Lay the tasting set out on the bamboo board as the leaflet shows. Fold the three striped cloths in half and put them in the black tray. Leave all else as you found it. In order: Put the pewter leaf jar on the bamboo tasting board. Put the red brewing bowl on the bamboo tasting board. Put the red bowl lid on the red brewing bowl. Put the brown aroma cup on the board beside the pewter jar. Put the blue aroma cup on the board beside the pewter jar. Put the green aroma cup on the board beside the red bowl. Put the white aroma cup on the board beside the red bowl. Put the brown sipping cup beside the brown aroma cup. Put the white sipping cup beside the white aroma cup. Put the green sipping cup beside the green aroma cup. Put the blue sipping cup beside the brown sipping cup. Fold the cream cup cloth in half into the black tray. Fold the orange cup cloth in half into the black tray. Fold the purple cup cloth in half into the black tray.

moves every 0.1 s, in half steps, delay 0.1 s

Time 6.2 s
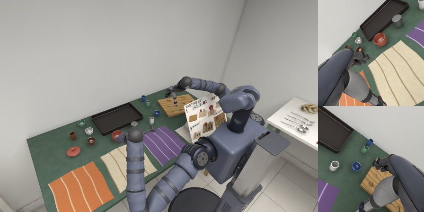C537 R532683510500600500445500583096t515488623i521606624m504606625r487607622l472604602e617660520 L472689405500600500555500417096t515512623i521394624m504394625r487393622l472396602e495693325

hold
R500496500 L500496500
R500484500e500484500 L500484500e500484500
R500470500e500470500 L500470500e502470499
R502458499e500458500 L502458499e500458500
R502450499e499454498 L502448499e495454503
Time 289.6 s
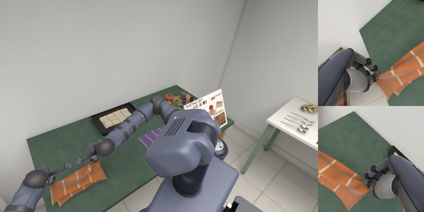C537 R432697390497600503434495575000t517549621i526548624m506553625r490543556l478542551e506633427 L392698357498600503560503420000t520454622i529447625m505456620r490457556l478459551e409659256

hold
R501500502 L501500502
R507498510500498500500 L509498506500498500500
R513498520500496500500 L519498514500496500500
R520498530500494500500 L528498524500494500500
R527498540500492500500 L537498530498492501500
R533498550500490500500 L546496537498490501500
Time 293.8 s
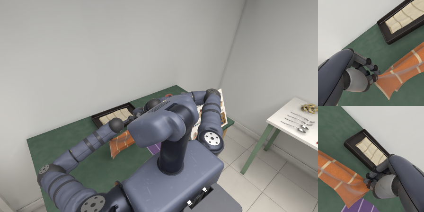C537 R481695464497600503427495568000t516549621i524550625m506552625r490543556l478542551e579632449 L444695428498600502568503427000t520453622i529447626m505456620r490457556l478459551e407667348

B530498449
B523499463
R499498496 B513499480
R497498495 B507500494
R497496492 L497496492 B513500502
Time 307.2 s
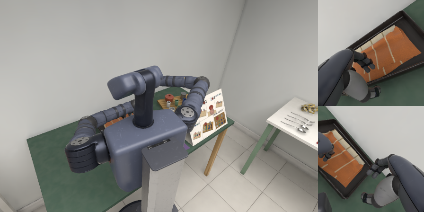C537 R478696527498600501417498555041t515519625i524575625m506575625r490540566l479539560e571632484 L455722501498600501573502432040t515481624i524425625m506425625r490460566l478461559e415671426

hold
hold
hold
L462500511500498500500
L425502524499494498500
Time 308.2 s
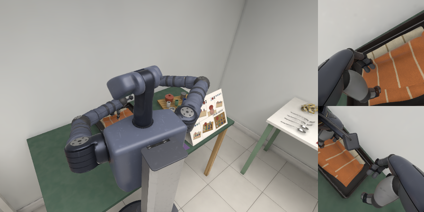C537 R478696527499600501417498555041t515519625i524575625m506575625r490540566l479539560e572632484 L429724509500600499578500437040t515481624i524425625m506425625r490460566l478461559e408669424

R500500500 L414516529499492498500e494492499
L432530521
L458544513
L482548505
L496542501
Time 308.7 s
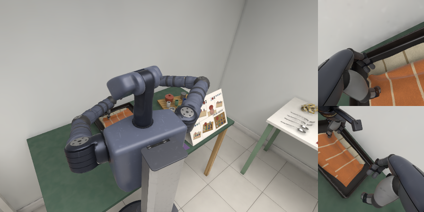C537 R478696527499600501417498555041t515519625i524575625m506575625r490540566l479539560e572632484 L411733515501600498581498441040t515481624i524425625m506425625r490460566l478461559e408669424

L502528499
L502516499
L500510500
L500510500
hold
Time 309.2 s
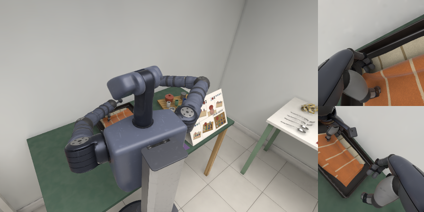C537 R478696527499600501417498555041t515519625i524575625m506575625r490540566l479539560e572632484 L411739515501600499580498441041t515481624i524425625m506425625r490460566l478461559e411672424

hold
hold
L500504500501500502500
hold
hold
Lt501504500i500497500m500496500
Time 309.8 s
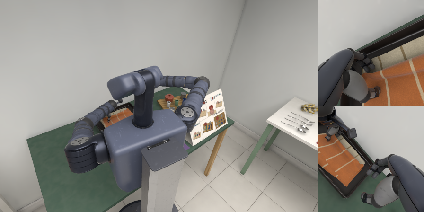C537 R478696527499600501417498555041t515519625i524575625m506575625r490540566l479539560e572632484 L411739515500600499580499441041t514481624i524425625m506425625r490460566l478461559e412672424

Lt502510500i500492500m500491500
Lt502511500m500490500
Lt502511500i500496500m500491500
hold
Lt501506500
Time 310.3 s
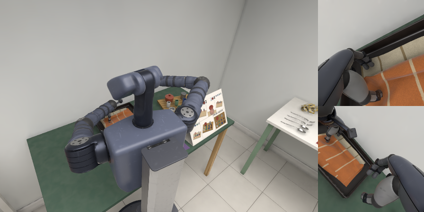C537 R478696527499600501417498555041t515519625i524575625m506575625r490540566l479539560e572632484 L411739515500600499580499441059t516490624i524418625m506415625r490460566l478461559e412672424

L501504497t500504501
Lt500502501m500499501
Lt500501501m500500501
Lt500501500
Lt499500500m500501500
Lm500502500
Lt499499500
Lm500502500
Lt499498500m500502500
L502504499t499504499i500494500m500496500
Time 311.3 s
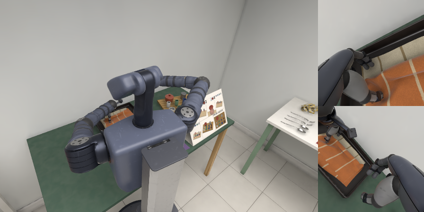C537 R478696527499600501417498555041t515519625i524575625m506575625r490540566l479539560e572632484 L411739515500600499580499441059t516491625i524418625m506416625r490460566l478461559e411672424

L500492500t499514499i500486500m500485500
L499476498501500502500t499524497i500483501m500474499
L499460496505506504500t500520497i500486500m500478499
L499456488507512507500t501508499i500493499m500491499
L498472482508514509500i500496498m500501500
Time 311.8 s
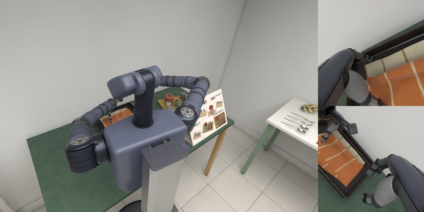C537 R478696527499600501417498555041t515519625i524575625m506575625r490540566l479539560e572632484 L412733514498600502579503438096t515514622i524398625m506391625r490460566l478461559e408671422

L498490479508514509500t500498501i500497499e457500476
L498500479508514509500e462502475
L498500479508514509500e466504475
L498504475508514509500e467506472
L497504473508514509500
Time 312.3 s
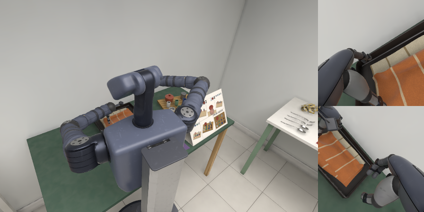C537 R478696527499600501417498555041t515519625i524575625m506575625r490540566l479539560e572632484 L411731509490599511569515429096t515513623i524394624m506393625r490460566l478461559e396671416

L497504473510514508500
L496506476510514508500
L496508483
L498508494
L500508500
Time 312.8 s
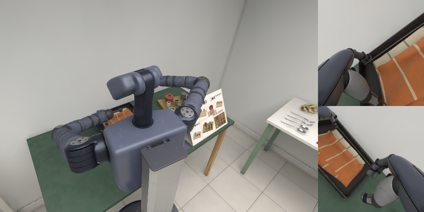C537 R478696527499600501417498555041t515519625i524575625m506575625r490540566l479539560e572632484 L410732504485597519560524424096t515513623i524394624m506393625r490460566l478461559e389673408

L501508502
L500506500
hold
hold
L501508497
L502516496
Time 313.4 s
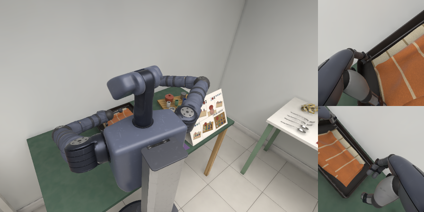C537 R478696527499600501417498555041t515519625i524575625m506575625r490540566l479539560e572632484 L410734504485597519560524424096t515513623i524394624m506393625r490460566l478461559e389674408

L503516498
L502510499
hold
L501502497
L502502496
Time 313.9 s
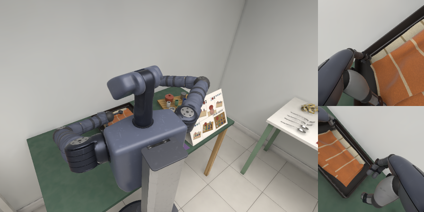C537 R478696527499600501417498555041t515519625i524575625m506575625r490540566l479539560e572632484 L410736503485597519560524424096t515512623i524394624m506393625r490460566l478461559e390676408

L506502494
L507502493
L507502493
L507502493t501500500
L507502493
